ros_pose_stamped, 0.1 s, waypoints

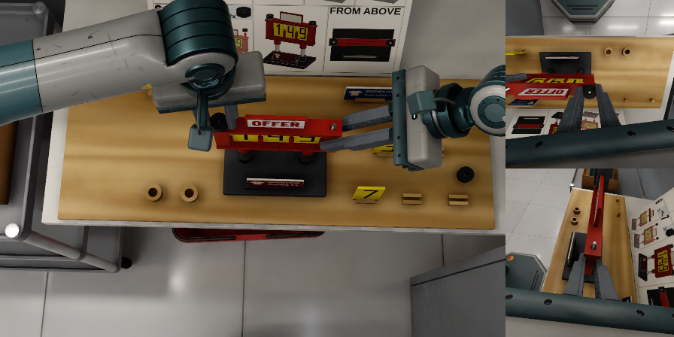R 586 -102 145, 1 74 -67, 100 -1 0, 15. L 588 59 208, 0 0 -100, -15 99 0, 23. Base. Camera 314 -18 1040, 24 3 -97, 3 -100 -3
right_pose: {position: {x: 0.5860, y: -0.1019, z: 0.1448}, orientation: {x: -0.649, y: -0.644, z: -0.289, w: 0.285}}
right_gripper: {position: 0.0152}
left_pose: {position: {x: 0.5882, y: 0.0588, z: 0.2076}, orientation: {x: -0.073, y: 0.997, z: -0.001, w: 0.002}}
left_gripper: {position: 0.0231}
base: {forward: 0.0000, left: 0.0000, turn_left: 0.000}

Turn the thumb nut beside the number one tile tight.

right_pose: {position: {x: 0.5865, y: -0.1016, z: 0.1448}, orientation: {x: -0.647, y: -0.645, z: -0.288, w: 0.286}}
right_gripper: {position: 0.0000}
left_pose: {position: {x: 0.5872, y: 0.0581, z: 0.2073}, orientation: {x: -0.063, y: 0.998, z: -0.001, w: 0.000}}
left_gripper: {position: 0.0001}
base: {forward: 0.0002, left: -0.0001, turn_left: 0.000}
